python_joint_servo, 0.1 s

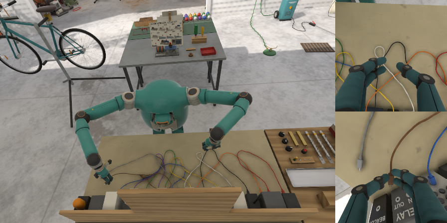R joints 99 80 -88 92 98 -72 -29, 539 -360 926, 11 1 -99, 48 88 6, 5, tips 0 -12 145, 12 9 146, -12 11 147. L joints 102 92 -79 116 115 -92 -44, 371 310 995, -22 -5 -98, -1 100 -5, 22, tips 0 20 146, 12 -18 147, -12 -19 146. Torso joints 450. Base. Camera 977 144 2038, -67 -8 -74, -1 100 -10
right.servo_j([1.727, 1.405, -1.529, 1.608, 1.706, -1.254, -0.502])
right.gripper.move(0.005)
right.move_thumb(0.000, -0.012, 0.145)
right.move_index(0.012, 0.009, 0.146)
right.move_middle(-0.012, 0.011, 0.147)
left.servo_j([1.773, 1.601, -1.379, 2.024, 2.000, -1.597, -0.767])
left.gripper.move(0.022)
left.move_thumb(0.000, 0.020, 0.146)
left.move_index(0.012, -0.018, 0.147)
left.move_middle(-0.012, -0.019, 0.146)
torso.move(0.450)
base.move(0.000, 0.000, 0.000)

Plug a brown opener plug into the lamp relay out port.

right.servo_j([1.709, 1.418, -1.516, 1.550, 1.753, -1.252, -0.863])
right.gripper.move(0.000)
right.move_thumb(0.000, 0.007, 0.135)
right.move_index(0.012, -0.006, 0.139)
right.move_middle(-0.012, -0.005, 0.139)
left.move_middle(-0.012, -0.018, 0.147)
